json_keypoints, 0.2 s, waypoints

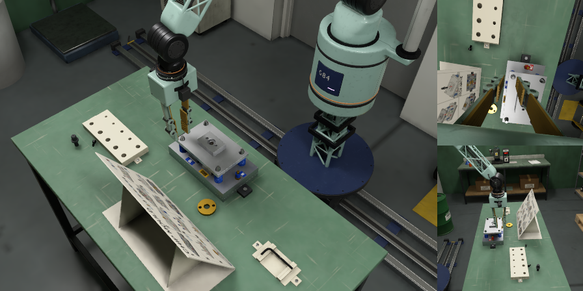R 823 -86 157, -1 1 -100, -100 0 1, 36. Base. Camera 1390 741 1198, -44 -50 -75, -74 67 -1
{"arm": {"points": [824.1, -86.6, 277.0, 850.9, -85.6, 156.7, 794.5, -85.5, 157.4]}, "base": [0.0, 0.0, 0.000]}

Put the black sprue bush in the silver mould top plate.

{"arm": {"points": [856.9, -132.1, 270.1, 885.0, -132.5, 150.1, 828.6, -132.3, 150.1]}, "base": [0.0, -0.1, 0.000]}
